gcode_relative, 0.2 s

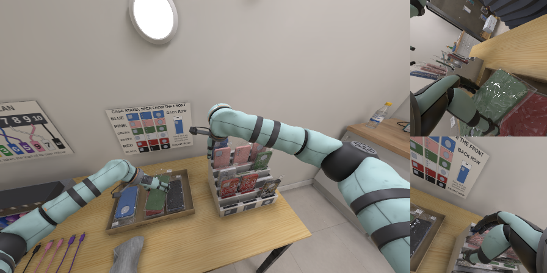R 518 37 315, -13 17 -98, 99 -3 -13, 46, tips 13 10 104, 20 69 106, 6 68 105. L 456 267 117, 26 -3 -96, -5 100 -4, 76, tips 12 5 104, 17 -83 105, 3 -83 105. Base. Head 6 32. Camera 109 11 674, 82 9 -57, 11 -99 0

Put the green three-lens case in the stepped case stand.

T1 G91 G1 X1.3 Y17.2 Z-3.5 A1.3 B5.0 C-4.0 S46.2
T2 G91 G1 X-3.6 Y-14.4 Z14.3 A1.0 B-5.9 C-5.8 S61.2
